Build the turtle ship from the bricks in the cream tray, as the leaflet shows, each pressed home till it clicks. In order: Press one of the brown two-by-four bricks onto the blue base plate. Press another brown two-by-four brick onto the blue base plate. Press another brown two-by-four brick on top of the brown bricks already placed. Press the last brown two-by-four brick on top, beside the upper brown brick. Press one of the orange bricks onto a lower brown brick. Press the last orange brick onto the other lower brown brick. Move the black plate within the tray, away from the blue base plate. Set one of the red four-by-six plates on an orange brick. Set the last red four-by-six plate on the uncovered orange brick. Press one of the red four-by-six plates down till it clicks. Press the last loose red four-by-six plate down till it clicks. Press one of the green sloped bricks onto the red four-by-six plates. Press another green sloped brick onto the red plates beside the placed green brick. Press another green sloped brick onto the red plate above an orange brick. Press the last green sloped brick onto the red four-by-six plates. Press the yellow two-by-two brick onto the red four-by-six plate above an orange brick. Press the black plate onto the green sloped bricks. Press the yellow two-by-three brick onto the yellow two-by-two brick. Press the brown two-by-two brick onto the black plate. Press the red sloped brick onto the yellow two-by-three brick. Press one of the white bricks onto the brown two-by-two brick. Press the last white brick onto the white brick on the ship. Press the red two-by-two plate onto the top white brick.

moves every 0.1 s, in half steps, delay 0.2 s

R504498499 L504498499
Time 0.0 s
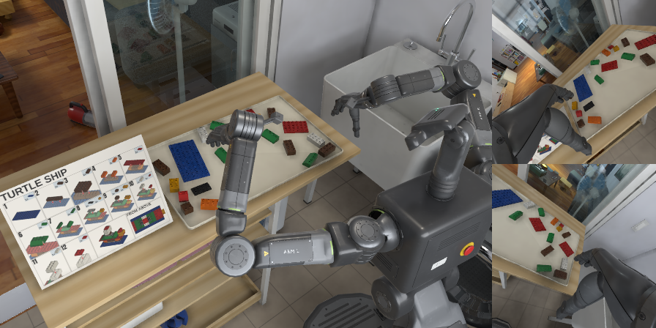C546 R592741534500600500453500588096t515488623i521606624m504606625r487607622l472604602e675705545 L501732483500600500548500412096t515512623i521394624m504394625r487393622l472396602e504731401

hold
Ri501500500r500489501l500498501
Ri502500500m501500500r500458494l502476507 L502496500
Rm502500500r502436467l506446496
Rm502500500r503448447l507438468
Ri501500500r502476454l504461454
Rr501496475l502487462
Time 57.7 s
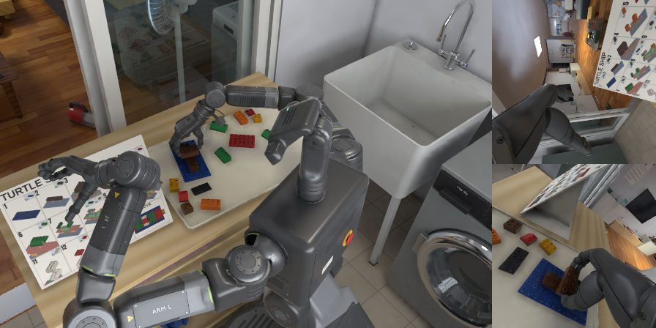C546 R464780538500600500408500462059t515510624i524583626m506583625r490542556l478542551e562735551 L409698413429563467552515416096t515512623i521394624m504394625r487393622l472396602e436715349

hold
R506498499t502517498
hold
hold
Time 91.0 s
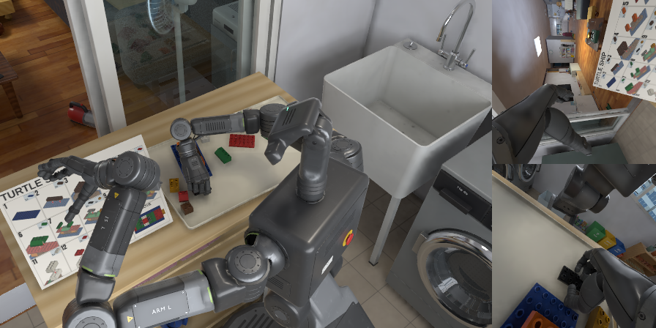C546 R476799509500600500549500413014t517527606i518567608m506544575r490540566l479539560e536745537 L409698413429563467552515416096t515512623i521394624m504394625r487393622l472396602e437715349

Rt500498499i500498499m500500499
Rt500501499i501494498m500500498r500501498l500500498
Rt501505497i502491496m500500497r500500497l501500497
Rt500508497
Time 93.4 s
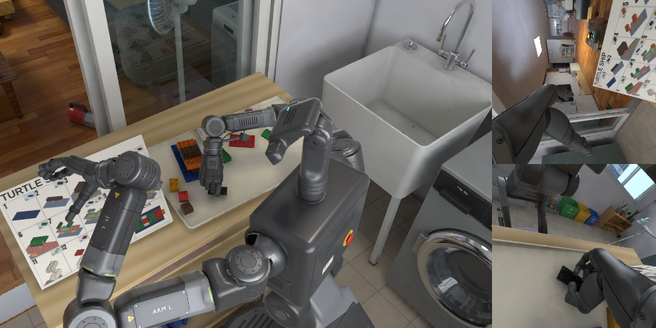C546 R490795504500600500499500400008t518530607i518562609m507545563r490543556l478541551e560745548 L409698413429563467552515416096t515512623i521394624m504394625r487393622l472396602e437715349

hold
R502506500
R502514500
R502518500
R502512500
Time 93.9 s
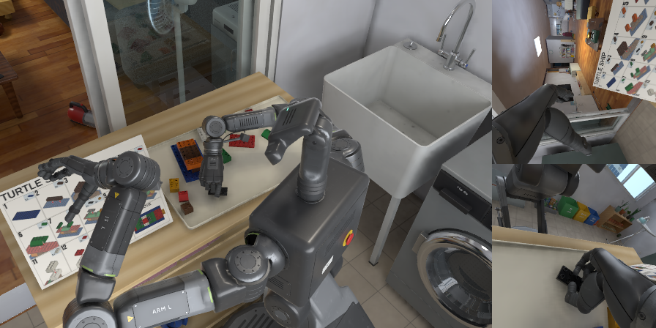C546 R490797504500600500499500400008t518530607i518562609m507545563r490543556l478541551e560746548 L409698413429563467552515416096t515512623i521394624m504394625r487393622l472396602e437715349

R502506502
hold
hold
R502498500t500504498i500496498
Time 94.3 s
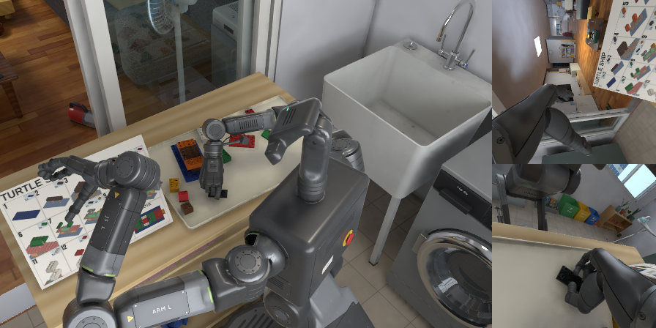C546 R490799504500600500499500400008t518530607i518562609m507545563r490543556l478541551e560747547 L409698413429563467552515416096t515512623i521394624m504394625r487393622l472396602e437715349

R502496500t500501499i500498499
R502494500t500499500i500501500
R502492500t500498500
R502488500t500497500i500502500
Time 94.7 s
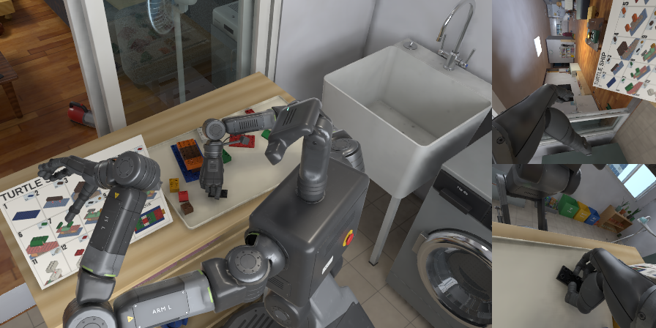C546 R490799504500600500499500400008t518530607i518562609m507545563r490543556l478541551e560747548 L409698413429563467552515416096t515512623i521394624m504394625r487393622l472396602e437715349

R502482500t500495500i500506500m500499503r500499502l500500502
R502472500t499497499i499506499m500500506r500500504l500499504
R502464500m500500506r500499504l500499503
R502464500m500500506r500497504l501498504
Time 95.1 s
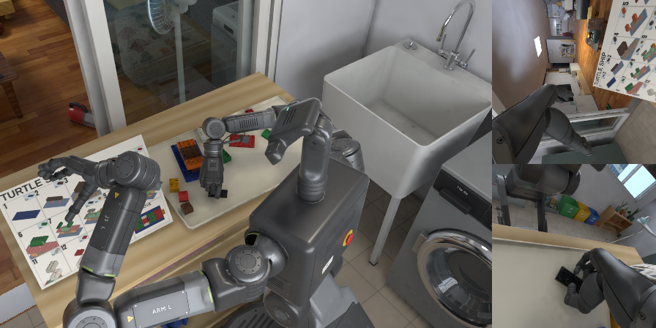C546 R490796504500600500499500400014t518526607i518566609m507544564r490542557l478541552e560746548 L409698413429563467552515416096t515512623i521394624m504394625r487393622l472396602e437715349

R502472500m500499505r500497504l501499503
Rm500499504r500498504l501499504
Ri500499500m500500503r500500502l500500502
Rr500500502l500500502
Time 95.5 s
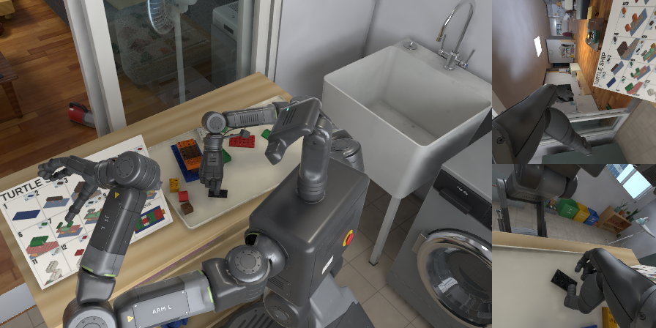C546 R490790504500600500499500400016t517526606i517569608m507544572r490540563l479539557e560744548 L409698413429563467552515416096t515512623i521394624m504394625r487393622l472396602e437715349

hold
R502498500r500500502
R503492506t500494500i499506500r500501501
R507482515t499489502i498511501
R511476537500502500500t498488504i498512503
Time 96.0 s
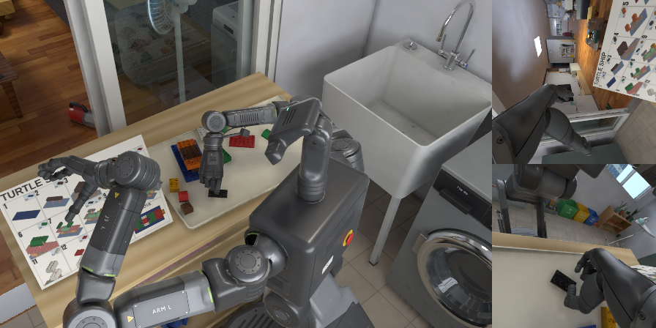C546 R490790504500600500500500400017t517525606i517569608m507544574r490540566l478539560e560744548 L409698413429563467552515416096t515512623i521394624m504394625r487393622l472396602e437715349

R519476564t499492504i499508503
R526480593e539476513
R533484616500502500500
R535492630
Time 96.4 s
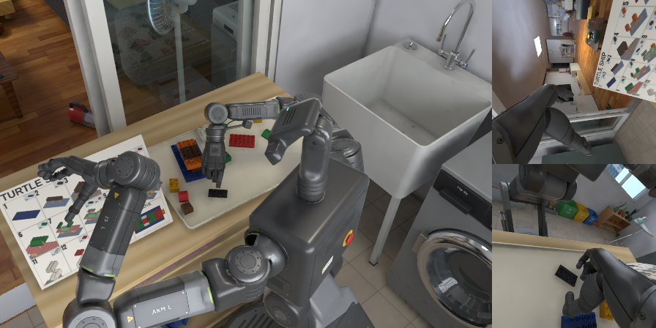C546 R493786515500600500499500400035t515513610i515581611m507544574r490540566l478539560e565741550 L409698413429563467552515416096t515512623i521394624m504394625r487393622l472396602e437715349

R539498635500502500500
R539502635500502500500
R538506633e507488503
R535512628502502500500e492488502
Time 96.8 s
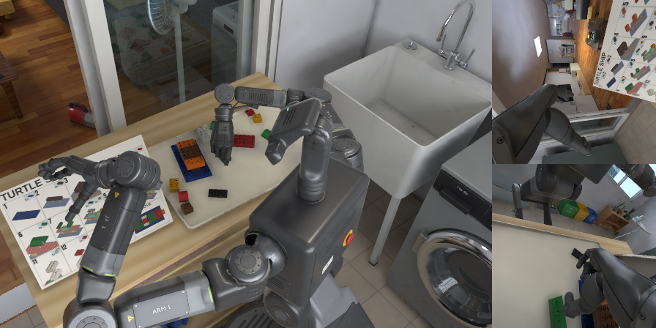C546 R499785541500600499497499400035t516512610i515581611m507544574r490540566l478539560e570738551 L409698413429563467552515416096t515512623i521394624m504394625r487393622l472396602e436715349

R531516618502502500500e480490500
R527520599502502500500
R521520575
R513520548
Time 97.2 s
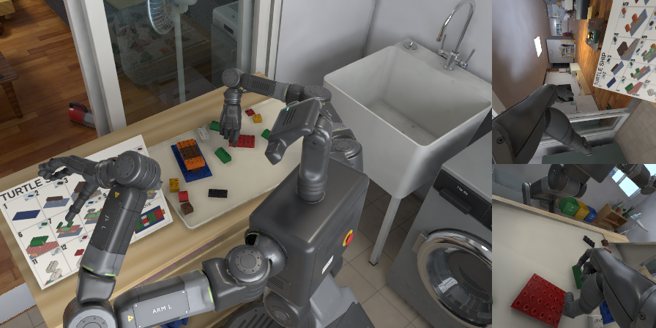C546 R505789566500600499495499400035t516512610i515581611m507544574r490540566l478539560e568737552 L409698413429562467552515416096t515512623i521394624m504394625r487393622l472396602e436715349

R507516525
R504510509
hold
hold
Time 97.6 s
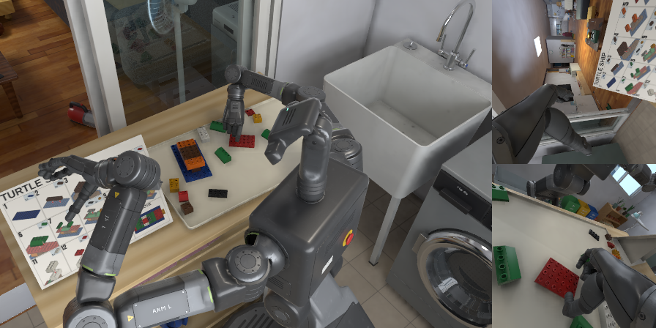C546 R506792571500600500495500400035t516512610i515581611m507544574r490540566l478539560e564737551 L409698413429563467552515416096t515512623i521394624m504394625r487393622l472396602e436715350

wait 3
R500498498
hold
hold
R502498498
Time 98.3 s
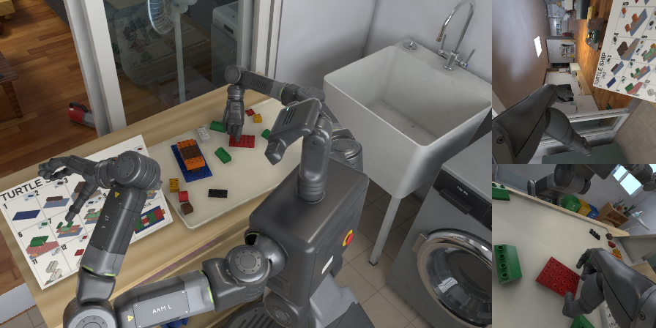C546 R506792571500600500496500400035t516512610i515581611m507544574r490540566l478539560e564737551 L409698413429563467552515416096t515512623i521394624m504394625r487393622l472396602e436715350

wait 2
R502506500
R504514499
R504524499
R502528500
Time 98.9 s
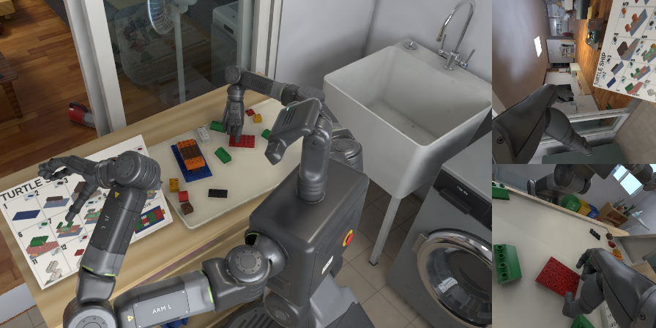C546 R506794571500600500495500400035t516512610i515581611m507544574r490540566l478539560e564738551 L409698413429562467552515416096t515512623i521394624m504394625r487393622l472396602e436715350

R502522498
R502514498
hold
hold
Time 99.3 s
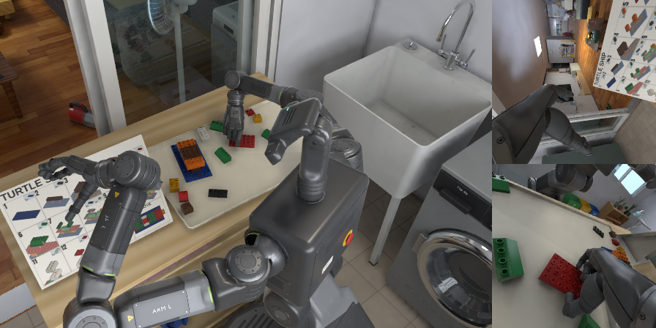C546 R506798571500600500496500400035t516512610i515581611m507544574r490540566l478539560e563740550 L409698413429563467552515416096t515512623i521394624m504394625r487393622l472396602e436715350

hold
hold
Ri501495497
hold
hold
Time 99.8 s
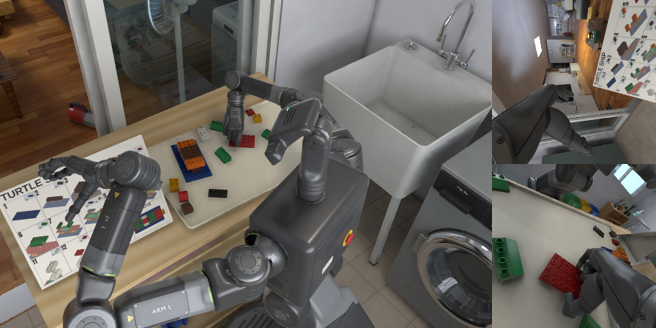C546 R507798571500600500495500400034t516512611i516578609m507544574r490540566l478539560e563740550 L409698413429563467552515416096t515512623i521394624m504394625r487393622l472396602e436715350

Rt500501500i500501500
Rt500506499i500497499m500500499r500500499l500500499
Rt500511498i501492498m500500497r500500497l501500497
Rt500511498i501491498
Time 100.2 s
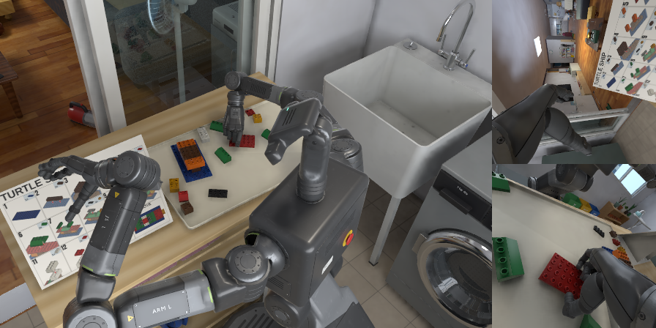C546 R507798571500600500496500400034t515513610i516578608m507544574r490540566l478539559e563740550 L409698413429563467552515416096t515512623i521394624m504394625r487393622l472396602e436715350

Rt500512498i501490497m500500497r500500497
Rt501513498m500500497r500500497l500500498
Ri502489497m500500497l500500498
Rt502514498i502488497m500500497r500500497l500501498
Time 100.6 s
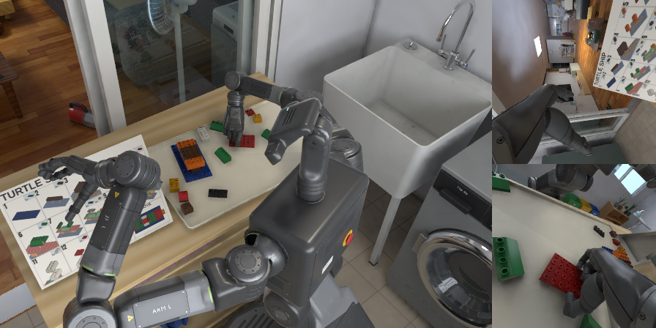C546 R507798571500600500496500400033t514513610i516578608m507544570r490540562l479539556e563740550 L409698413429563467552515416096t515512623i521394624m504394625r487393622l472396602e436715350

Rm500500497r500500497l501501498
hold
Rm500500497r500501497l500501498
R502490498
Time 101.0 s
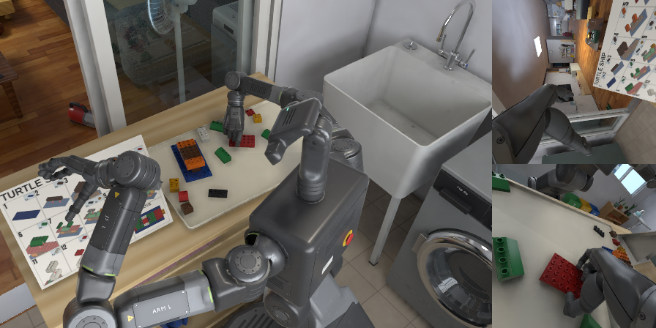C546 R507798571500600500496500400033t514513611i516578608m507544567r491540559l479540554e563740550 L409698413429563467552515416096t515512623i521394624m504394625r487393622l472396602e436715350

R500478498500502500500m500500497l500501498
R492462491500508500500
R482452481500516500500m500501498r499501499l500501499
R465448466500530500500
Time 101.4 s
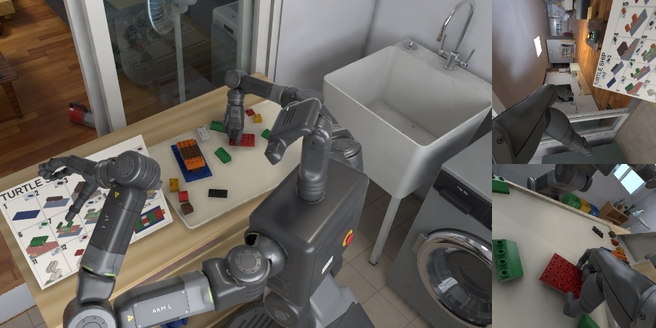C546 R506795570500600500494500400033t514513611i516578608m507544563r491541557l479541552e564739551 L409698413429563467552515416096t515512623i521394624m504394625r487393622l472396602e436715350

R450450453500544500500e525486505
R433456440500556500500r500502499e525486505
R421462430500566502500
R413470419500574502500
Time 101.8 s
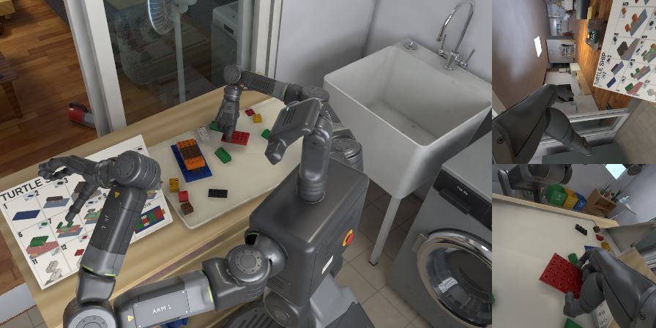C546 R495785561501600501463501407034t514513611i516578608m507545562r490543556l478542551e568736552 L409697413429562467552515416096t515512623i521394624m504394625r487393622l472396602e437715349

R408476414498578502500
R408484416498578502500
R411492420498576502500e488492500
R426500433500562502500t503514497i501489497
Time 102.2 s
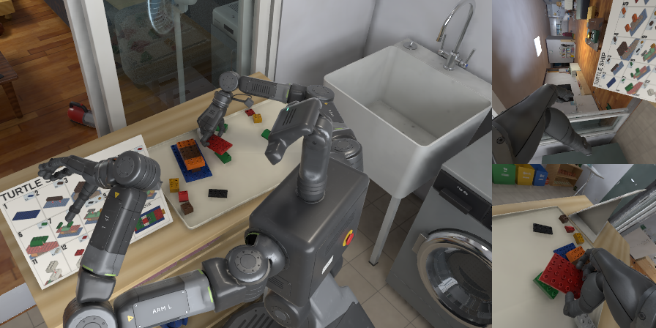C546 R478782545501600500423501437034t514513611i516578608m507545562r490543556l478542551e571737552 L409698413429563467552515416096t515512623i521394624m504394625r487393622l472396602e436715349

R443506448500548502500
R465510468500530502500
R482510483500516502500
hold
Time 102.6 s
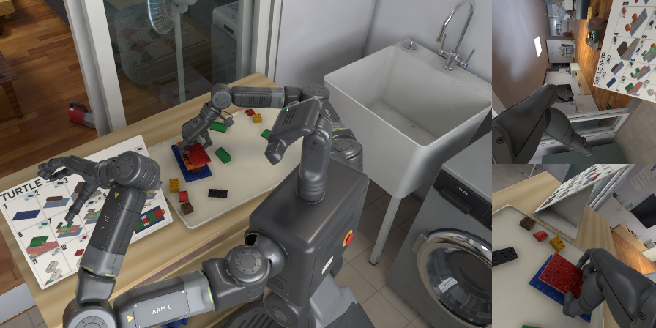C546 R468783536500600500408500461034t515513611i516578608m507545562r490543556l478542551e567735552 L409698413429563467552515416096t515512623i521394624m504394625r487393622l472396602e436715349

R502502498500502500500
hold
hold
hold
hold
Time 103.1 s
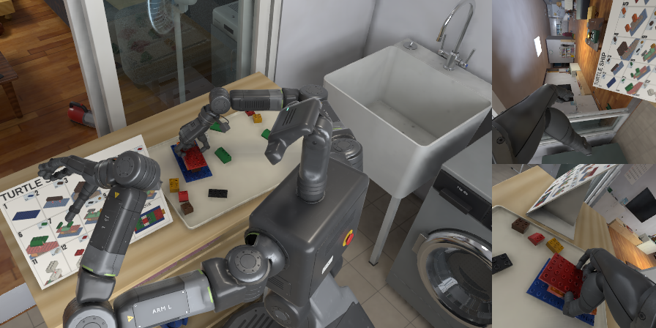C546 R468784535500600500407500463034t516513611i516578608m507545562r490543556l478542551e566736551 L409698413429563467552515416096t515512623i521394624m504394625r487393622l472396602e436715349

R502498500
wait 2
R502504502
R504508501500498498500
R504510501
R504506499
R504508499
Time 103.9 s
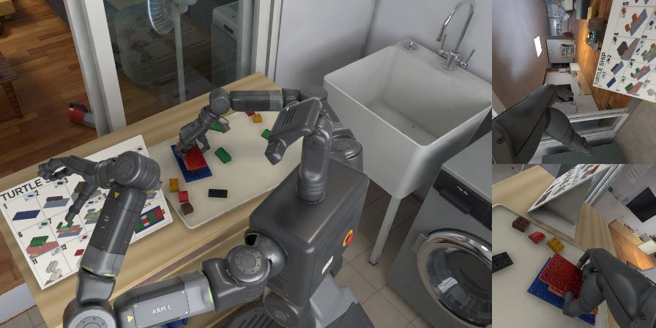C546 R468785535501600500408501462034t516513611i516578608m507545562r490543556l478542551e566736551 L409698413429563467552515416096t515512623i521394624m504394625r487393622l472396602e436715349

R504508499
R502506500
R502504500
hold
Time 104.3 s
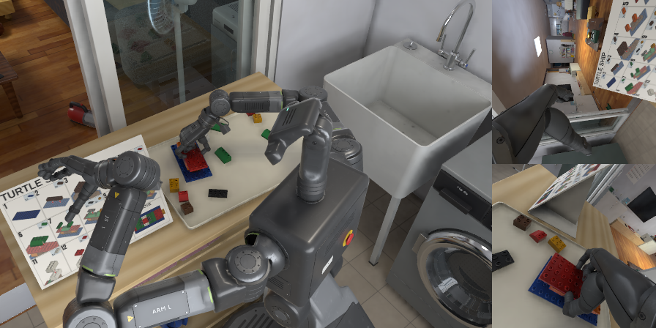C546 R468786535501600500408501462034t516513611i516578608m507545562r490543556l478542551e566737551 L409698413429563467552515416096t515512623i521394624m504394625r487393622l472396602e436715349

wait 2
R502506500
R502512500
R504518499
R504522499
R504526499
R504526501
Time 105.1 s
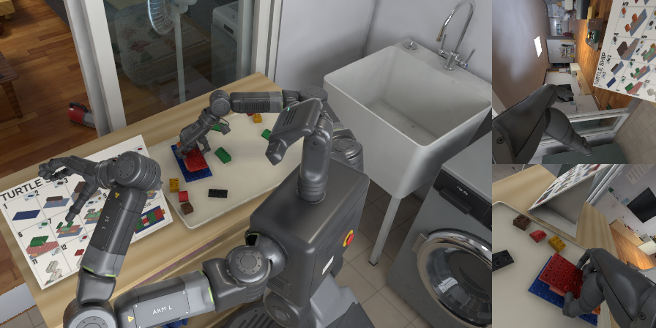C546 R468787535500600500408500462034t516513610i516578608m507545562r490543556l478542551e566737551 L410697413429562467552515416096t515512623i521394624m504394625r487393622l472396602e437715349

R506528501t500514498
hold
hold
R504524499
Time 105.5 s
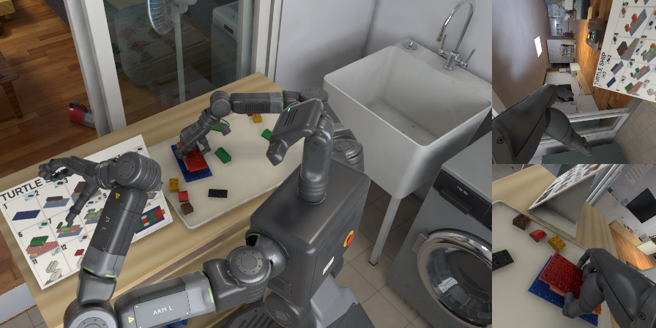C546 R468787535500600500407500462034t516513609i516578607m507545562r490543556l478542551e567738551 L410697413429562467552515416096t515512623i521394624m504394625r487393622l472396602e437715349

R504518499
R504512499
R502506500
R502504500
R502502500
hold
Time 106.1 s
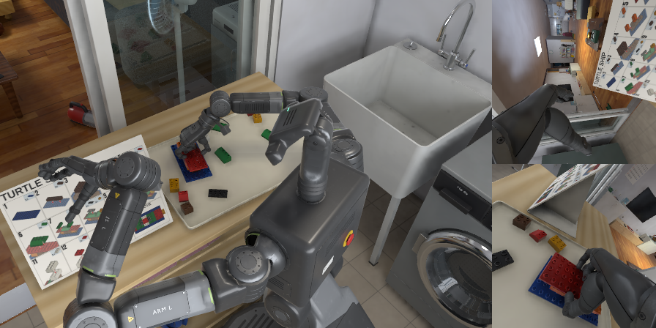C546 R468787535501600500407500462034t516513610i516578607m507545562r490543556l478542551e566738551 L409698413429563467552515416096t515512623i521394624m504394625r487393622l472396602e436715349

R502502500
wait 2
R502498500t500507499i501494499
Rt500500499i500499500
R502496500t500499501i500501500
R502494500t499499502i499502502
R502486500t499498504
R504478501t500499501i499502503m500500501
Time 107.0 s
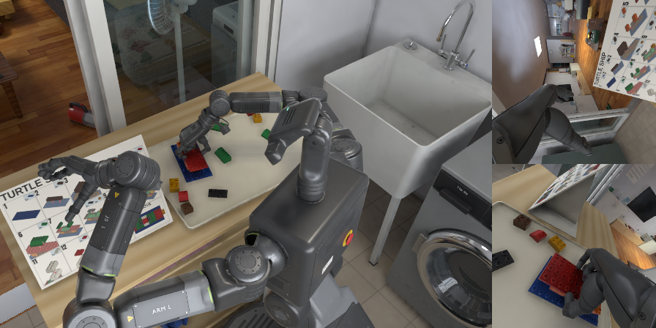C546 R468786535501600500408501462035t515512611i516579608m507545562r490543556l478542551e566737551 L409698413429563467552515416096t515512623i521394624m504394625r487393622l472396602e436715349

R513468506500506500500t501500499i500502503m500499505r500499502l500500503
R527464513500516500500t501501499m500499506r500498506l501498505
R550466529500528500500m500500506r500498504l501498506
R571476541500540500500m500500506r500498506l500499503
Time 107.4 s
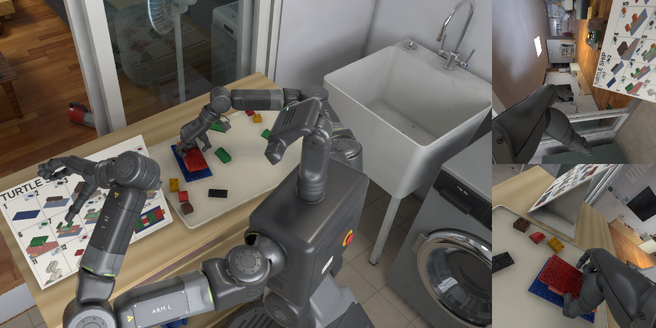C546 R470782537501600500406501466037t516511612i515582612m507544566r490542558l478542553e569735552 L409698413429563467552515416096t515512623i521394624m504394625r487393622l472396602e436715349

R590486554500552500500m500500505r500499505l500500502
R603494559500560500500m500499504r500499505l500500502
R613498566500566500500r500500502
R617500569500568500500r500500501
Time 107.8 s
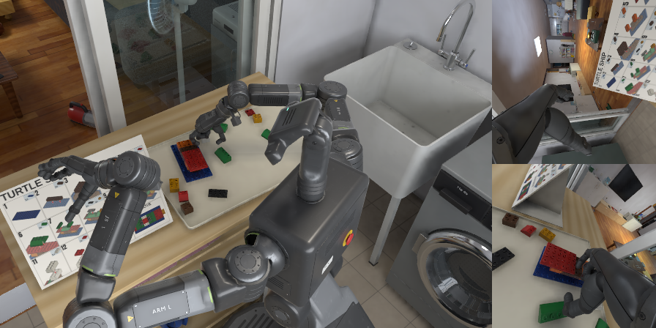C546 R488779548501600500400501502036t516512612i515582612m507544573r490540565l478540558e587732552 L409697413429563467552515416096t515512623i521394624m504394625r487393622l472396602e437715349

R620502570500570500500l500499501
R622506572500572500500m500500501r500500501
R620508570500572500500
R620510572500572500500
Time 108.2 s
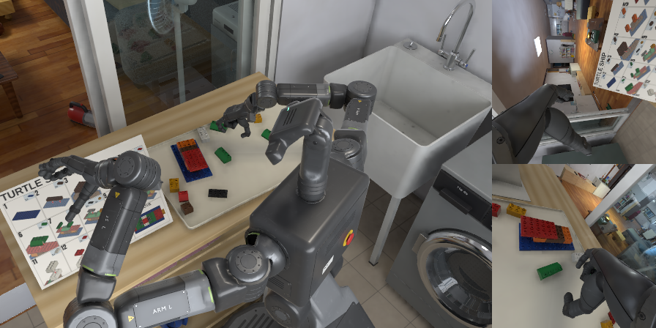C546 R508779560500600499409500542036t516512612i515582612m507543574r490540566l478539559e609728548 L410697413429562467552515416096t515512623i521394624m504394625r487393622l472396602e436715349

R620512570500572500500
R620514570500570500500
R618518571500570498500
R616524571500570498500
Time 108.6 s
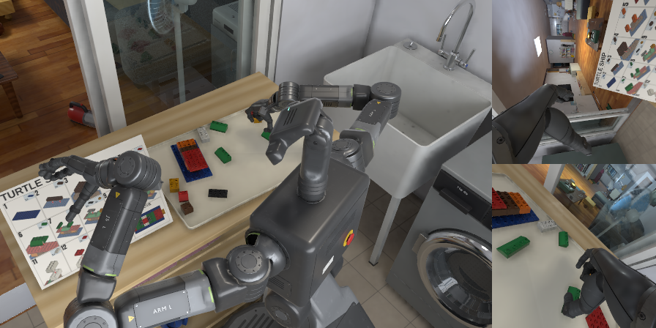C546 R531782574499600499438500579036t516512612i515582612m507543574r490540566l478539559e624723540 L410697413429562467552515416096t515512623i521394624m504394625r487393622l472396602e436715349

R606528565500564498500
R595530557502558500500
R574530543502544500500
R553530530502532498500
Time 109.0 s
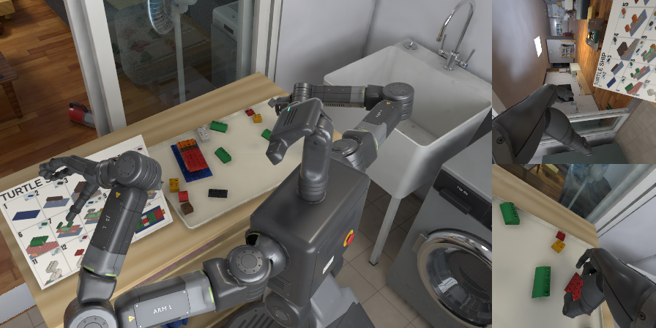C546 R552787587499600499477500597036t516512612i515582612m507543575r490540566l478539559e630720536 L410697413429562467552515416096t515512623i521394624m504394625r487393622l472396602e436715349

R528524517500518498500
R512518508
hold
hold
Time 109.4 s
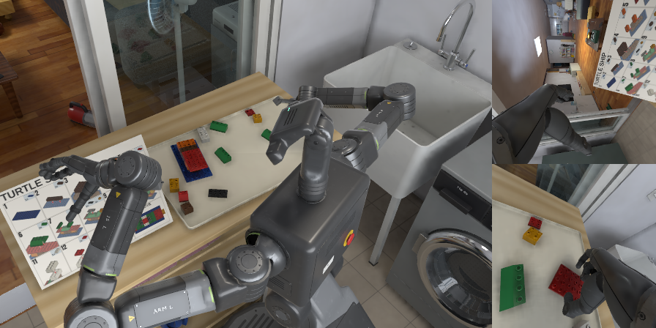C546 R559792592500600500492500600036t516512612i515582612m507543575r490540566l478539559e630720535 L410697413429562467552515416096t515512623i521394624m504394625r487393622l472396602e436715349

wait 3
R496498499
hold
hold
R498498500
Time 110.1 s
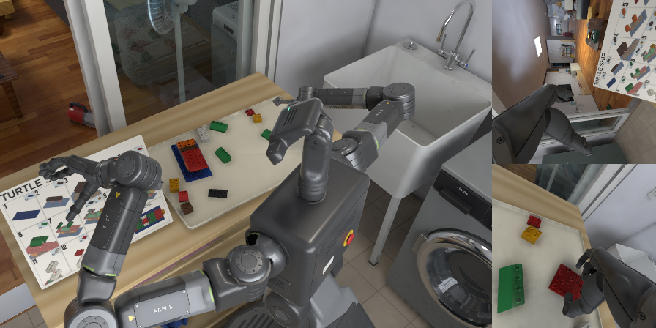C546 R559792592500600500492500600036t516512612i515582612m507543575r490540566l478539559e630720536 L410697413429562467552515416096t515512623i521394624m504394625r487393622l472396602e436715349

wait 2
R498512498t500501500i500499500
R498526498t500501498i500499499
R498534498
R498528498
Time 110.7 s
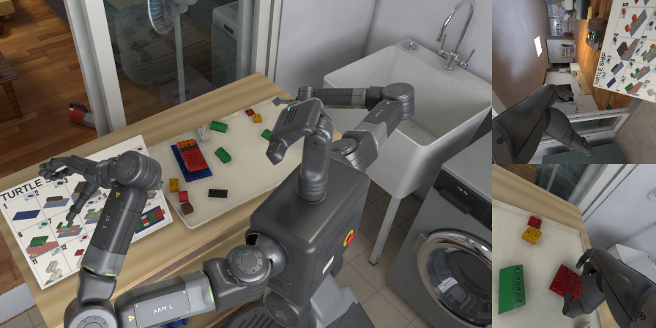C546 R558794592500600500492500600036t516512612i515581612m507543575r490540566l478539559e629720536 L410697413429562467552515416096t515512623i521394624m504394625r487393622l472396602e436715349

hold
hold
hold
Rt501505497i501495497
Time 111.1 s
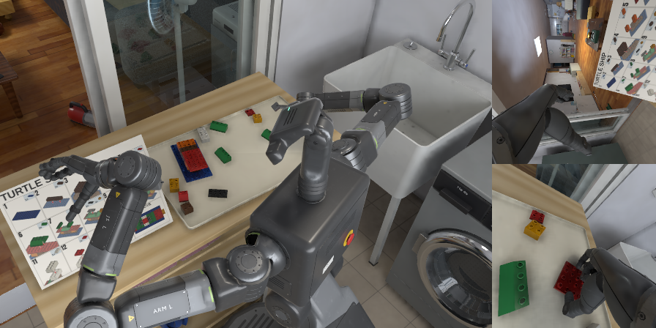C546 R558798592500600500492500600034t516513610i515581611m507543575r490540566l478539559e628721537 L410697413429562467552515416096t515512623i521394624m504394625r487393622l472396602e436715349

hold
R500500500t500504497
Rt499501500i500499500
Rt499505500i500494499m500500498r500500498l501500499
